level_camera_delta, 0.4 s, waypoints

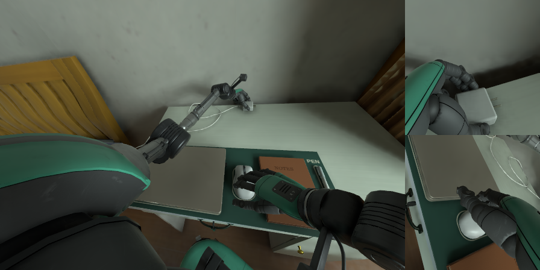R 96 388 111, -4 100 4, -57 -5 82, 23, tips 68 88 86, 31 122 114, 5 130 121, -20 123 116, -44 104 100. L 187 437 634, 60 79 -13, -21 0 -98, 52, tips 15 -13 124, 23 -79 125, 6 -80 125, -10 -40 66, -21 -39 60. Base. Head 39 35. Camera 1212, -10 71 70, 99 14 0

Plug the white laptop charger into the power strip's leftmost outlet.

R500500500t500500500i500500500m500500500r500500500l500499500 L500500500500500500480t507438469i497533490m499532487r500500497l500500497 B500500500
